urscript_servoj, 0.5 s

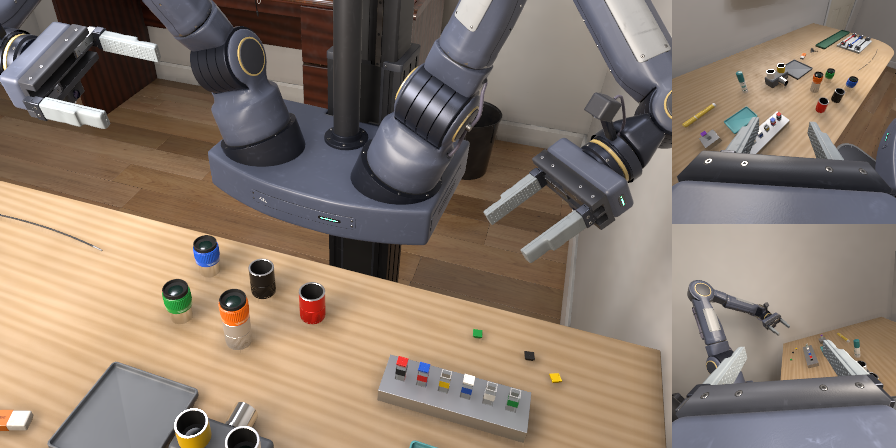R joints 5 24 3 87 63 90 83, 461 -64 354, -14 99 -7, 97 12 -23, 110. L joints -9 1 -69 110 49 77 51, 354 387 211, 62 -59 -52, -71 -70 -7, 70. Torso joints 445. Camera 933 425 662, -70 -33 -63, -42 91 0
servoj([0.0841, 0.4270, 0.0571, 1.5213, 1.0959, 1.5686, 1.4444]) # right
rq_move(0) # right
servoj([-0.1655, 0.0105, -1.1965, 1.9139, 0.8520, 1.3371, 0.8827]) # left
rq_move(93) # left
set_torso([0.445])

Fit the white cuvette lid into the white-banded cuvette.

servoj([0.0843, 0.4254, 0.0573, 1.5210, 1.0959, 1.5702, 1.4457]) # right
servoj([-0.4215, 0.2641, -1.1091, 1.7239, 0.3750, 1.0315, 1.0766]) # left
rq_move(215) # left
